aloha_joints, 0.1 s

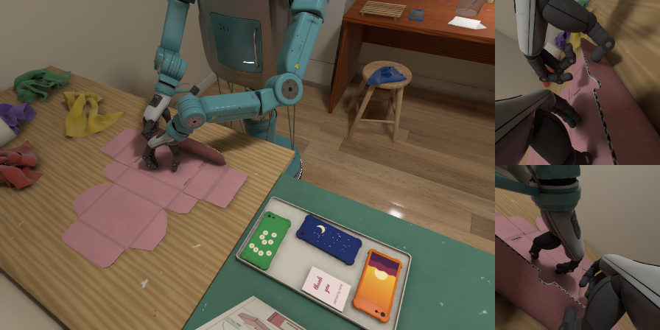R joints 39 9 -46 105 -9 -87 50, 542 -58 52, 20 -1 -98, 98 -6 20, 26, tips 18 18 107, 16 74 108, 6 44 74. L joints 54 8 -43 70 45 -60 -38, 608 12 17, 26 4 -96, -36 93 -5, 48, tips 8 -16 123, 19 -79 125, 4 -79 125. Torso joints 271. Base. Camera 960 566 664, -54 -38 -75, -51 86 -6
[0.947, 0.131, -0.753, 1.223, 0.790, -1.046, -0.671, 0.50, 0.008, -0.016, 0.123, 0.019, -0.079, 0.125, 0.004, -0.079, 0.125, 0.675, 0.164, -0.811, 1.830, -0.155, -1.524, 0.868, 0.27, 0.018, 0.018, 0.107, 0.016, 0.074, 0.108, 0.006, 0.044, 0.074, 0.271, 0.000, 0.000, 0.000]

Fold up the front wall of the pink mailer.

[0.933, 0.122, -0.760, 1.163, 0.809, -1.026, -0.707, 0.50, 0.015, -0.015, 0.124, 0.021, -0.078, 0.126, 0.004, -0.079, 0.125, 0.793, 0.183, -0.764, 1.662, 0.068, -1.529, 0.816, 0.25, 0.017, 0.020, 0.105, 0.016, 0.074, 0.108, 0.006, 0.044, 0.075, 0.271, 0.000, 0.000, 0.000]
